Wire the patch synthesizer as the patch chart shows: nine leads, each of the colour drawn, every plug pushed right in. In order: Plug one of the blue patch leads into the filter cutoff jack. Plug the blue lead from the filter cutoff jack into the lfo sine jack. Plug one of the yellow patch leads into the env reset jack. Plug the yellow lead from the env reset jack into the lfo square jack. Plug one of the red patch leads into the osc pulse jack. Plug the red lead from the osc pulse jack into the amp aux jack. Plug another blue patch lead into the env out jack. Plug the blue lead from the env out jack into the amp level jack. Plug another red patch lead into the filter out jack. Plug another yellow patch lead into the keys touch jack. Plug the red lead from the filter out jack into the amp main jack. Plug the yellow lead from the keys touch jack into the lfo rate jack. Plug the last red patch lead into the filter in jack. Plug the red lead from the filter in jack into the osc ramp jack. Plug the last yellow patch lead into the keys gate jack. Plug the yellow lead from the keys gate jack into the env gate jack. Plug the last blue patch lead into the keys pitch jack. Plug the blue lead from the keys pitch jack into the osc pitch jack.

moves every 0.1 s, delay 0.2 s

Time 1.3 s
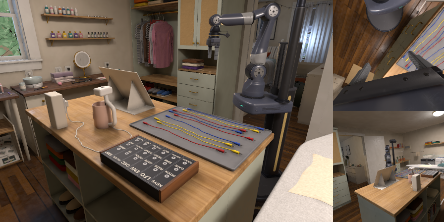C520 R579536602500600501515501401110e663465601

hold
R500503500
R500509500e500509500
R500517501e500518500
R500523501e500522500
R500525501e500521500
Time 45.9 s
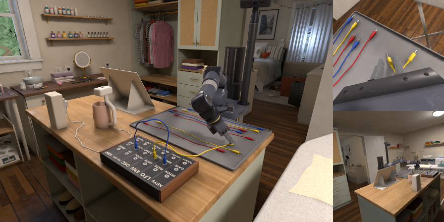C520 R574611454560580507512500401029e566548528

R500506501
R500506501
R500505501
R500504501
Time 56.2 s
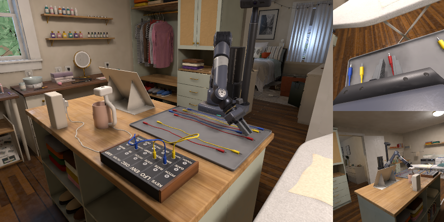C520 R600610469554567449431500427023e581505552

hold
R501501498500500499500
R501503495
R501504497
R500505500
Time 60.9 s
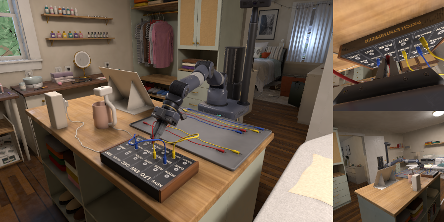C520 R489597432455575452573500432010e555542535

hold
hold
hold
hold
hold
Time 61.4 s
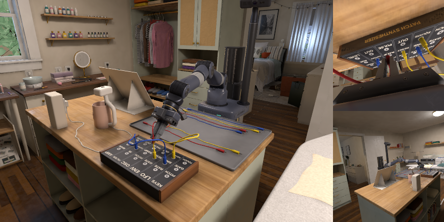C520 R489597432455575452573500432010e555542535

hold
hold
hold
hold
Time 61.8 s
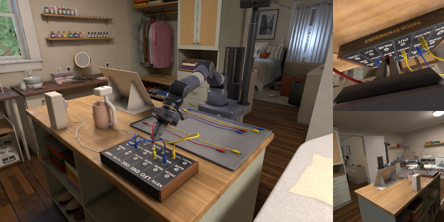C520 R489597432455575452573500432010e555542535

hold
hold
R500501502499500500500
R500504502
R500505502499500500500
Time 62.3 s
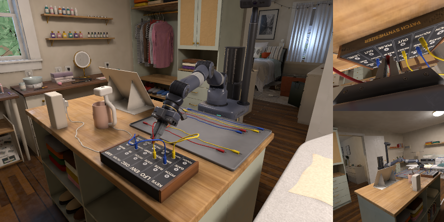C520 R489598432455575451573500432010e555542535

R500505501
R500504501
R500505501
R500505502
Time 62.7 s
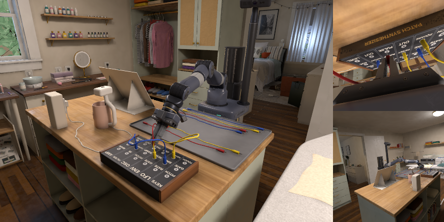C520 R489600432455574450573499432010e555542535

R500506502
R500507502501500500500
R500509502
R500508502502500499500
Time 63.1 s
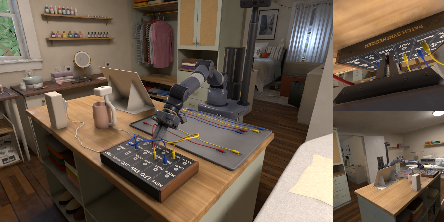C520 R489602432455574450574499432010e555542535

R500510503
R500512503
R500514503
R500515503
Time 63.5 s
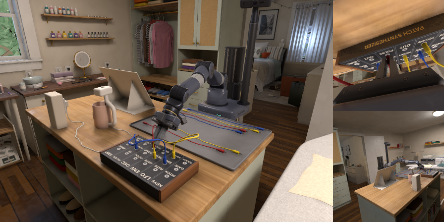C520 R489602432455574450574499432010e555543535

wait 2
R500509503
R500507503
R500504502501500499500
R500502502
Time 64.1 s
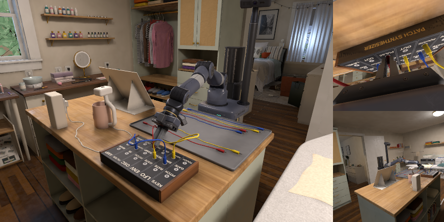C520 R489603432455574450574500432010e555543535

hold
hold
hold
R500499501500500500500
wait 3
R500499501500500500513
R500500502
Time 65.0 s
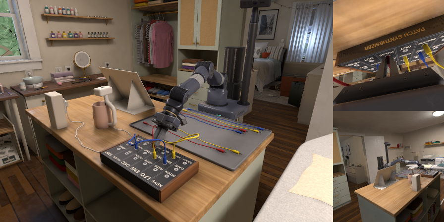C520 R489603432455574450574500432010e555543535

R500501502
hold
R500498502
R506488508
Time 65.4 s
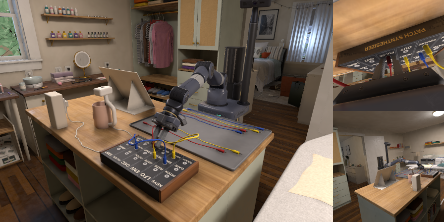C520 R489604432455574450574500432023e555543535

R513476516
R520464525
R523460533
R521462544504499497500
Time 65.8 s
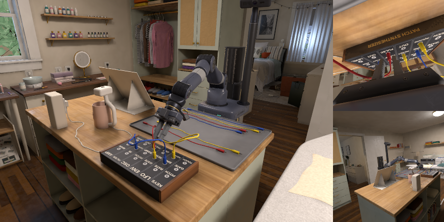C520 R494595438455574450574500433023e559528540

R516470553509497494500
R516481559516495490500
R521493559523494486500
R532504555526493484500
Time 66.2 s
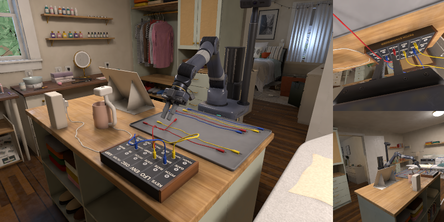C520 R503582459463583458577502436023e564508555

R542512551526493484500
R542517550526493484500
R533517551526493484500
R516518554527493484500
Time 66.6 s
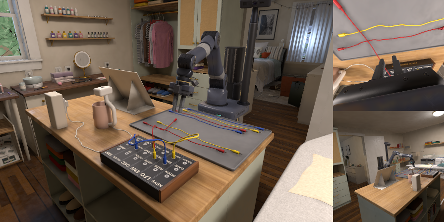C520 R518586482486598490583506445023e566504559

R500518558527492483500
R486518559526493483500
R478520559525493484500
R480527550523494486500
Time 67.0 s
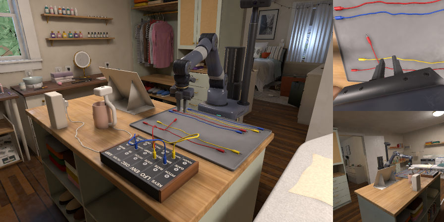C520 R520593506508596528590505457023e559509557

R486533538520495488500
R493533525514496492500
R498526513
R501515506
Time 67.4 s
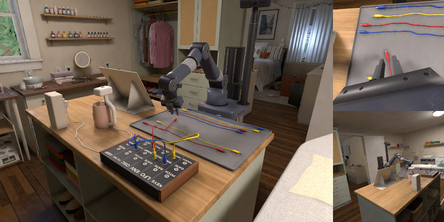C520 R514606522521582554594500465023e549522552

R500505502
hold
hold
hold
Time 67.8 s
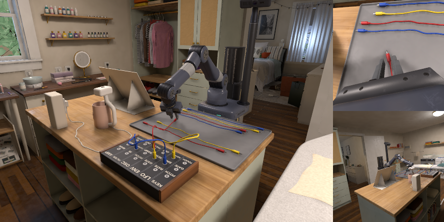C520 R514610524520581555594500465023e548523551

hold
hold
R500500501
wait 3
R502501505
R503503508
R502504507
R500504503
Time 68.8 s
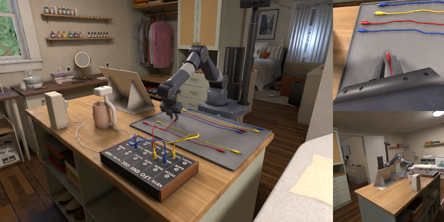C520 R514611525521581555594500465023e548522552

R500506501
R500507501
R500506501
R500504501
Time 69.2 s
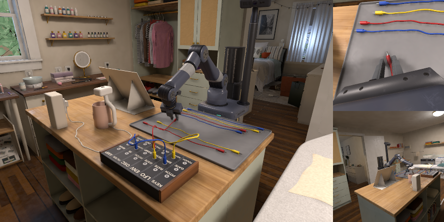C520 R514614526521581555594500465023e548523551

hold
R501502501
R501502501500500500500
hold
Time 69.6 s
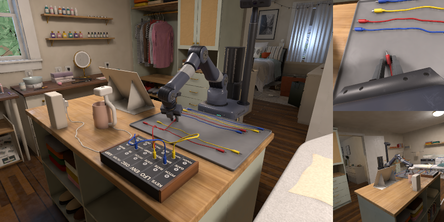C520 R514615526520581555594500465023e548523551

hold
R500502501500500500477
hold
hold
hold
